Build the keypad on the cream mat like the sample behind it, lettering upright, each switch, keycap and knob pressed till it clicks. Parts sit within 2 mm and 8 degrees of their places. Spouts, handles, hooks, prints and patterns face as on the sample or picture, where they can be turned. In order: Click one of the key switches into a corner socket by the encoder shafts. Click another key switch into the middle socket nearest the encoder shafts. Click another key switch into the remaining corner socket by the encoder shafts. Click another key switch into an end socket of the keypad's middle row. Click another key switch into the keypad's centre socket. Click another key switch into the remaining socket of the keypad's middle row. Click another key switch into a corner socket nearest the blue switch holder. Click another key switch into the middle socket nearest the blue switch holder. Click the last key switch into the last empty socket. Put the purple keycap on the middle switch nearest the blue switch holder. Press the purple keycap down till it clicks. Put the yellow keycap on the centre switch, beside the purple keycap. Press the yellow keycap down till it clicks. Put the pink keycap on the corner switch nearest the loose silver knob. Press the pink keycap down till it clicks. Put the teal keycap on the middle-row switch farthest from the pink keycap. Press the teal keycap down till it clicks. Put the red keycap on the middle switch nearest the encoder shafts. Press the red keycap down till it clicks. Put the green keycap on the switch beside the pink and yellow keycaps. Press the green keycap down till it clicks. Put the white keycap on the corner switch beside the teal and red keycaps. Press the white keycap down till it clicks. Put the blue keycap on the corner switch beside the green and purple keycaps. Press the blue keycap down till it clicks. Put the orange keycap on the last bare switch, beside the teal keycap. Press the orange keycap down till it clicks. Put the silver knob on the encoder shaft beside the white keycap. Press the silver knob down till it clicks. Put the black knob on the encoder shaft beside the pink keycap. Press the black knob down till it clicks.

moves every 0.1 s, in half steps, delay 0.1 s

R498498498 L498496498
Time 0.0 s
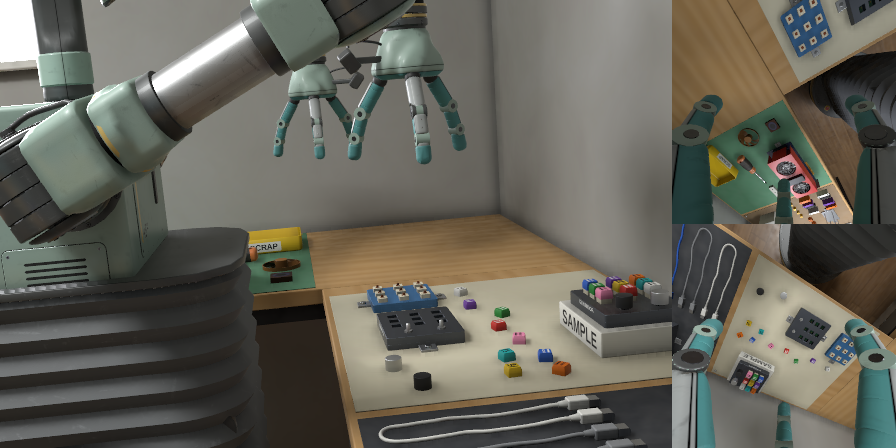C510 R521522497500600500493500600142t500418647i571541647m429541647e504477429 L487527596500600500508500400142t500582647i571459647m429459647e432493633

B500499495
B501496484
B502492468
R499498492 B502489453
B502486441
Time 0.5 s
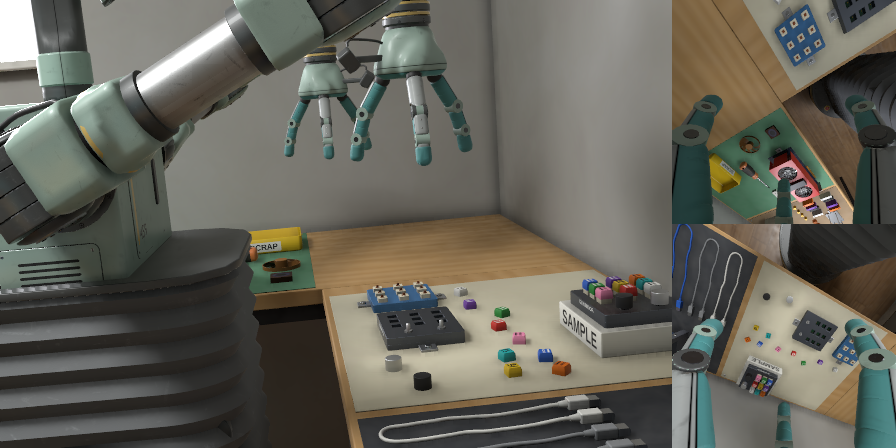C510 R522522488500600500499500600142t500418647i571541647m429541647e502477424 L494527589500600499501499400142t500582647i571459647m429459647e439492630

B502483433
B503482429
B503483429
B502484433
B502486441
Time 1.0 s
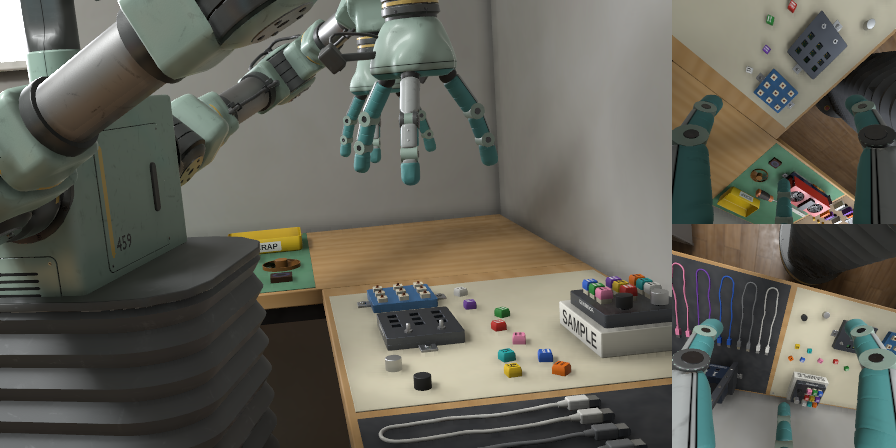C510 R519522450500600500524500597142t500418647i571541647m429541647e484477395 L517527555500600500477500403142t500582647i571459647m429459647e473492610

L496498502 B502489453
B501492467
B500496483
hold
hold
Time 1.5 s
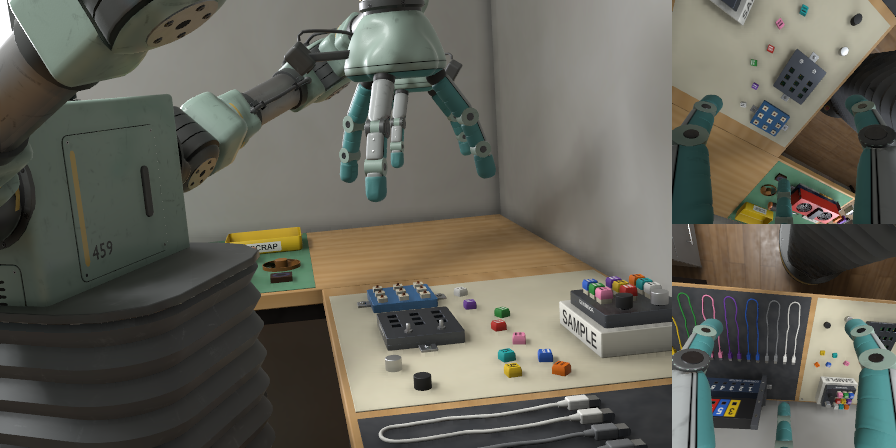C510 R513522432500600500536500593142t500418647i571541647m429541647e469477379 L525527536500600500464500407142t500582647i571459647m429459647e491493594

hold
hold
hold
hold
hold
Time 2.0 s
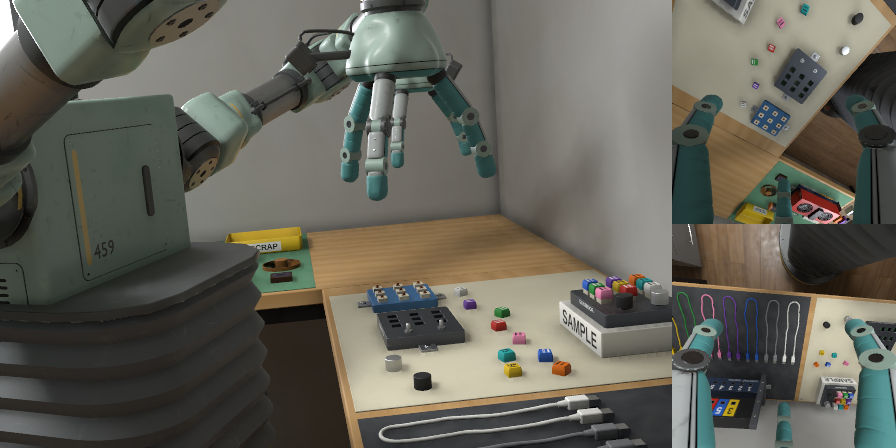C510 R513522432500600500536500593142t500418647i571541647m429541647e469477379 L525527537500600500464500407142t500582647i571459647m429459647e491492594

hold
hold
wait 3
R496498498
hold
hold
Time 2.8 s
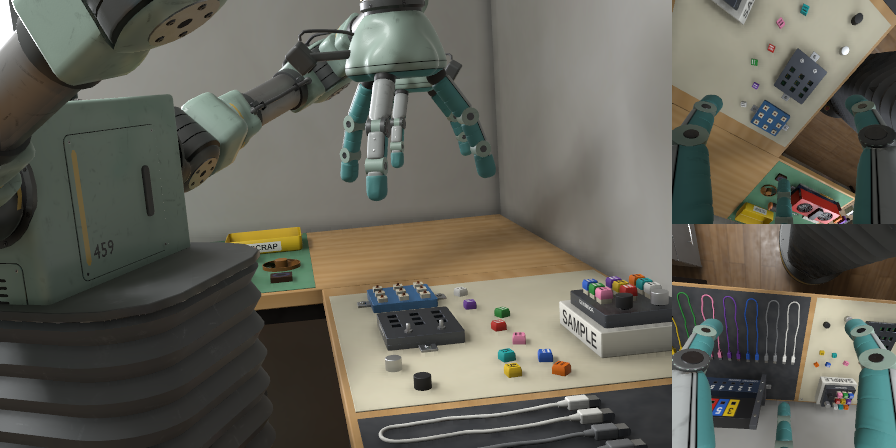C510 R513522432500600500536500593142t500418647i571541647m429541647e469477379 L525527537500600500464500407142t500582647i571459647m429459647e491493594

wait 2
L497504506500482500500t500498500i498501500m502501500
L498510516500462500500t500490500i491505500m509505500
L499520528500434500500t500488500i490506500m510506500
L497528538500416498500t500489500i490506500m510506500
L499534544500402498500t500493500i491505500m509505500
L497538546500398500500t500494500i490506500m510506500
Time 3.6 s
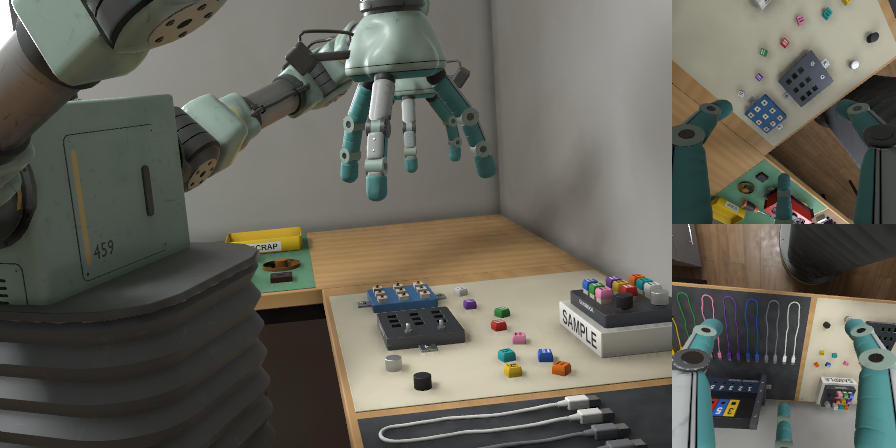C510 R513522432500600500536500593142t500418647i571541647m429541647e469477379 L525530541500600500494500400124t500570647i561465647m439465647e490496596

L498538546500396500500t500495500i490506500m510506500
L498538546502396500500t500494500i490506500m510505500
L499540544502396500500t500493500i490506500m510506500
L499540544500396500500t500492500i490506500m510506500
L499542544500396500500t500492500i490506497m510506497
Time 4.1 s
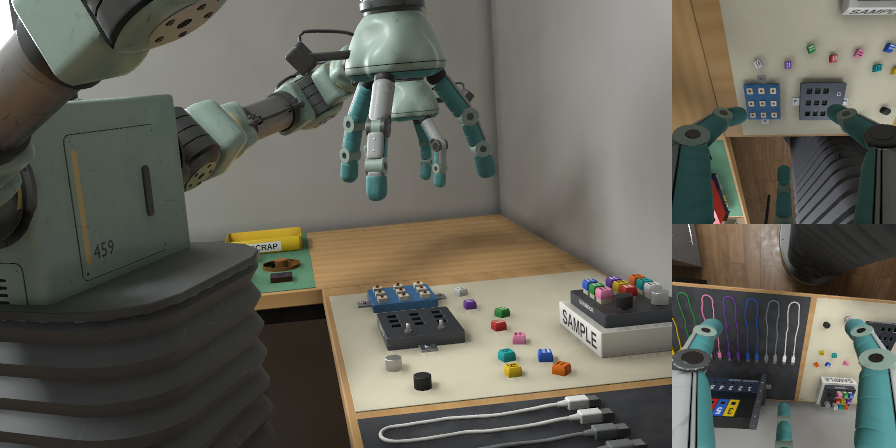C510 R513522432500600500536500593142t500418647i571541647m429541647e469477379 L526539551500600500562500421095t500560647i546473647m454473647e485506601

L499542544500394500500t500491500i490506493m510506493
L499544542502394500500t500491500i490506489m510506489
L499544540502396500500t500492500i489506489m511506489
L497544538500396498500t500489493i490505492m510506492
L497546538500396498500t500488489i491505496m509505496
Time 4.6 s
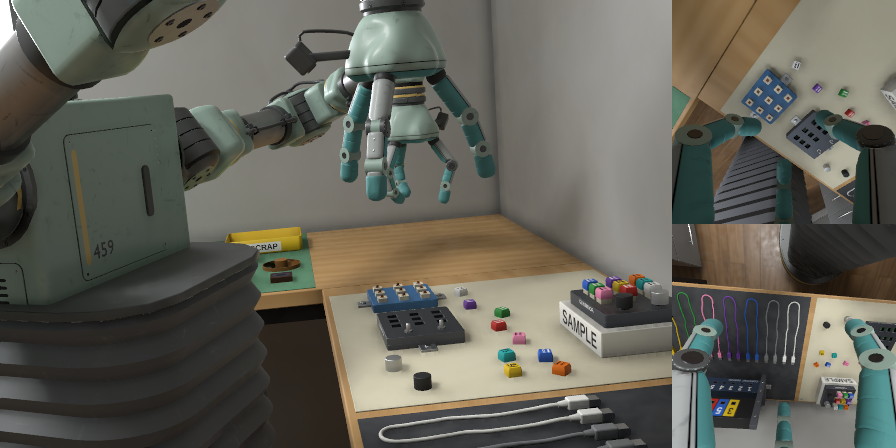C510 R513522432500600500536500593142t500418647i571541647m429541647e469477379 L526549560499600500600501491058t500546647i528484635m472484635e478514606

L497546538500394498500t500488487i492505498m508505498
L500548536500396500500t500488492i495503500m505503500
L500550534500396500500t500491496i497502500m503502500
Re504504502 L498552532500396500500t500493499e479528508
L499552528500394500500t500495499
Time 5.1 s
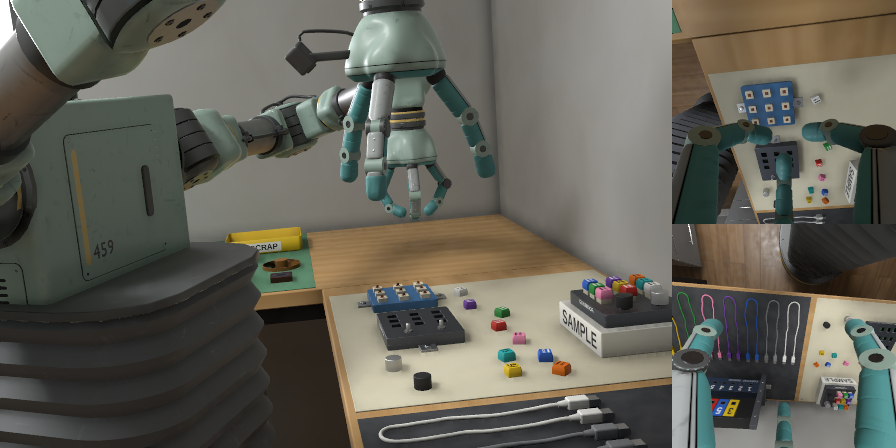C510 R513522432500600500536500593142t500418647i571541647m429541647e469477379 L526560568500600500580500560032t500527633i519489633m481489633e471520609

L499552524500394500500t500496500
L498554520500394500500t500496500
L496552518500398500500
L497544512500410500500t500499500
L497532506500428500500e496514500
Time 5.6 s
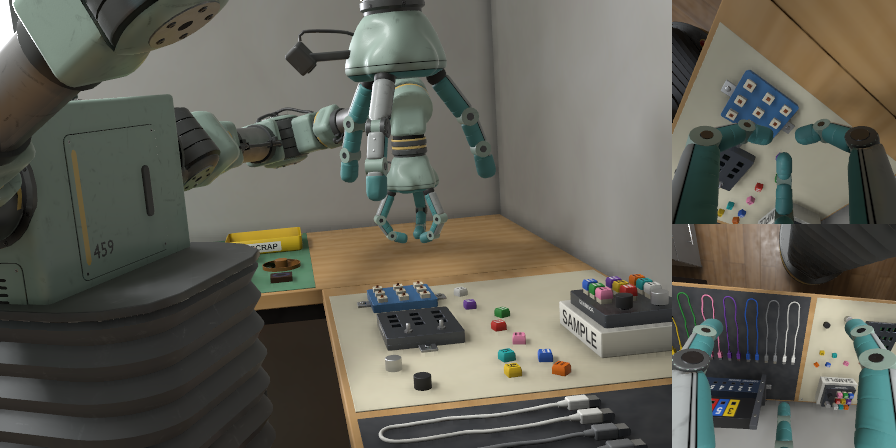C510 R513522432500600500536500593142t500418647i571541647m429541647e469478379 L526571573500600500519500598027t500521633i519489633m481489633e467524610

L498520502502454500500
L498508500502476498500
L498500500
hold
hold
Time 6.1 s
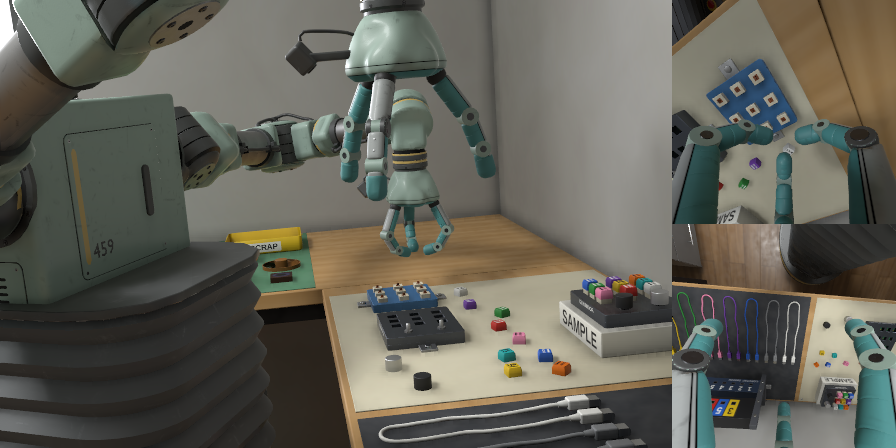C510 R513522432500600500536500593142t500418647i571541647m429541647e469478379 L527575574500600501492499600027t500522633i519489633m481489633e467526610

hold
hold
L496494500
L494492497
hold
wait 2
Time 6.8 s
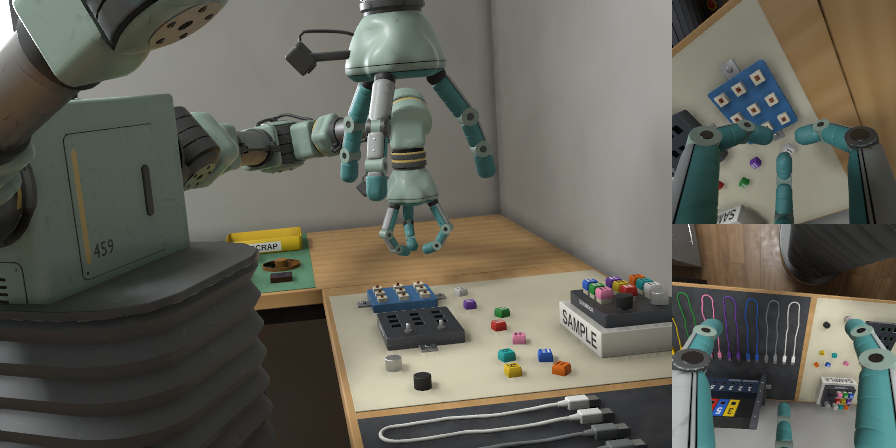C510 R513522432500600500536500593142t500418647i571541647m429541647e469478379 L526574573500600501492499600027t500522633i519489633m481489633e467526610

L498496498498500500500
L500500498
L500516498
L498534498
L496552498e502492500
L496560500
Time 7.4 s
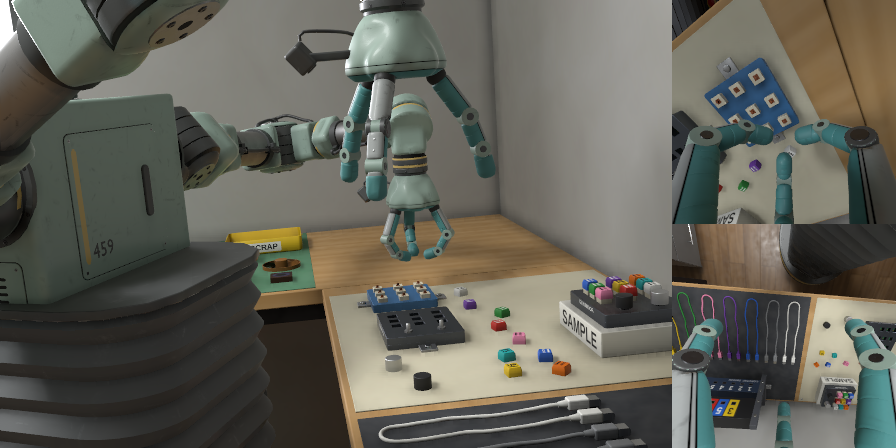C510 R513522432500600500536500593142t500418647i571541647m429541647e469478379 L527578573500600500492500600027t500522633i519489633m481489633e467526610

L496558498
L498546498
L498528500
L498512500
hold
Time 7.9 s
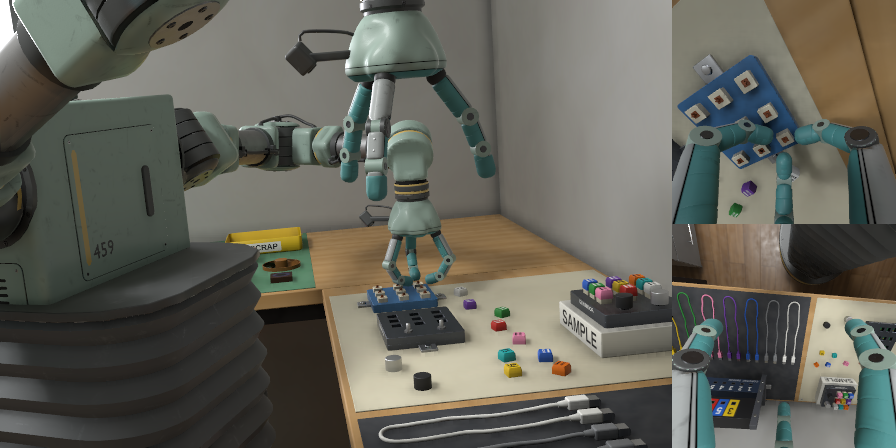C510 R513522432500600500536500593142t500418647i571541647m429541647e469478379 L527588573500600500492500600027t500522633i519489633m481489633e467525610

hold
hold
Lt500495500i496502500m504502500
hold
Lt500495500i496502500m505502500
Lt500496500i496503500m505502500
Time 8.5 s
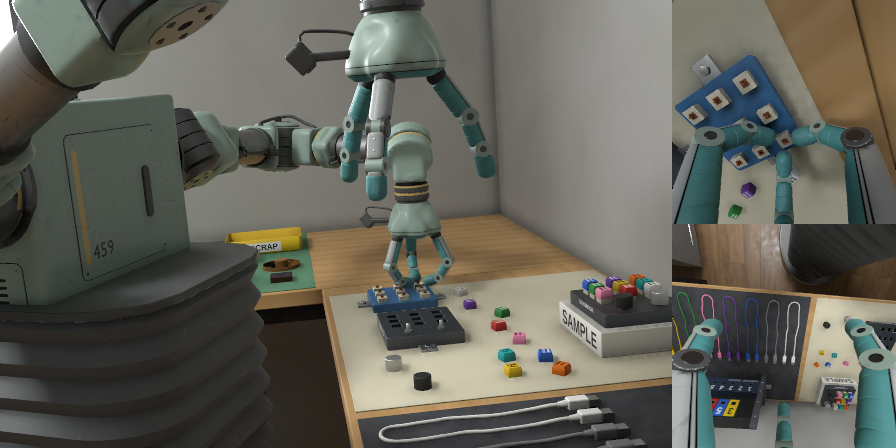C510 R513522432500600500536500593142t500418647i571541647m429541647e469478379 L526588573500600500492500600020t500517633i516491633m484491633e466525610

Lt500496500i496503500m504503500
Lt500496500i496503500m504503500
Lt500500499i499500499m501501499
Lt500494495i491505493m509506493
Lt500487490i483510485m517510485
Lt500483487i477513479m523513478
